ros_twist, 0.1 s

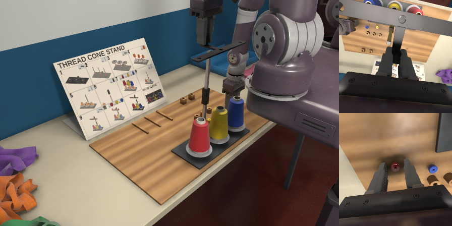R 391 -184 31, -1 0 -100, -2 100 0, 36. L 364 65 382, 0 0 -100, 0 100 0, 17. Base. Camera -178 746 656, 61 -59 -53, -70 -71 0

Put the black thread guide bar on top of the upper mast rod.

right_twist: {linear: {x: 0.000, y: 0.000, z: 0.000}, angular: {x: 0.00, y: 0.00, z: 0.00}}
right_gripper: {position: 0.036}
left_twist: {linear: {x: -0.005, y: -0.019, z: -0.015}, angular: {x: 0.00, y: 0.00, z: 0.00}}
left_gripper: {position: 0.000}
cmd_vel: {linear: {x: 0.000, y: 0.000}, angular: {z: 0.00}}
